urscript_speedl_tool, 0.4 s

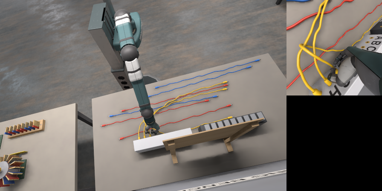R -167 1142 248, -50 70 -50, 80 60 4, 6, tips 17 31 106, 18 63 108, 6 43 71. Base. Camera 2004, -17 89 43, 98 18 0

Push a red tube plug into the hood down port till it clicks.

speedl(in_tool([0.001, -0.009, -0.036, -0.01, 0.01, 0.03]), a=5)
rq_move(239)
set_thumb([-0.001, 0.004, 0.000])
set_index([0.000, 0.000, 0.000])
set_middle([0.001, -0.001, 0.007])
set_base([0.000, 0.000, 0.000])
